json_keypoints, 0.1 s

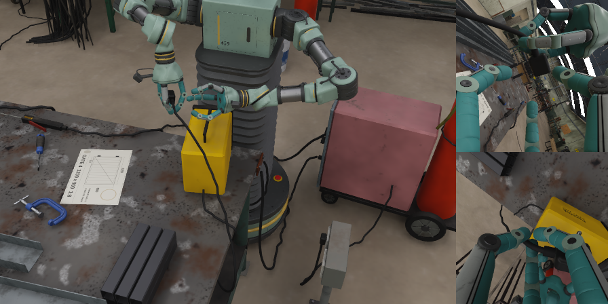R 617 -66 1141, 22 15 -96, -97 -6 -23, 7, tips 0 -11 147, 9 5 146, -10 6 147. L 534 -23 1122, 54 -83 14, 4 19 98, 62, tips 0 39 146, 34 -19 146, -34 -19 147. Camera 1711 428 2003, -72 -20 -66, -28 96 1
{"right": {"points": [590.4, -83.8, 1257.0, 629.8, -65.1, 1144.4, 603.8, -66.7, 1138.2], "thumb": [0.0, -11.4, 147.0], "index": [9.3, 5.5, 146.3], "middle": [-10.2, 6.0, 147.1]}, "left": {"points": [468.7, 76.2, 1104.5, 535.4, -15.2, 1161.7, 532.4, -31.0, 1081.6], "thumb": [0.0, 39.0, 146.5], "index": [33.7, -19.0, 146.4], "middle": [-33.7, -19.3, 146.6]}}

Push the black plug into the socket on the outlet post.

{"right": {"points": [599.8, -78.6, 1261.1, 625.3, -64.5, 1144.2, 605.5, -65.6, 1141.5], "thumb": [0.0, -10.7, 146.7], "index": [9.7, 5.5, 146.6], "middle": [-3.1, 0.3, 142.8]}, "left": {"points": [473.6, 72.5, 1093.7, 535.5, -19.8, 1154.7, 537.3, -35.4, 1074.6], "thumb": [0.0, 39.1, 147.1], "index": [33.9, -18.2, 146.9], "middle": [-33.4, -19.2, 146.5]}}
